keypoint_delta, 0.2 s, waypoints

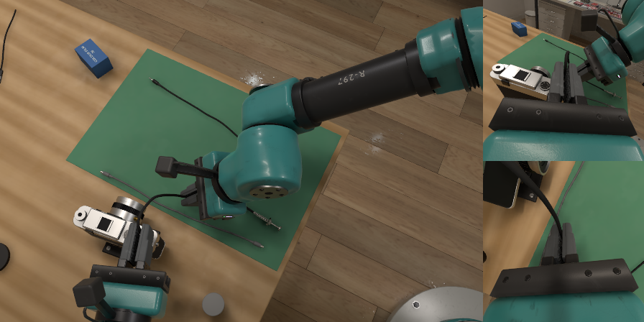R -78 666 204, -60 80 1, -12 -10 99, 3. L -139 579 123, 10 7 99, 100 1 -10, 5. Camera 712, 0 93 38, 100 0 0

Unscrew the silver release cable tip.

R500500500500499505501500496 L516498500463500504473500497
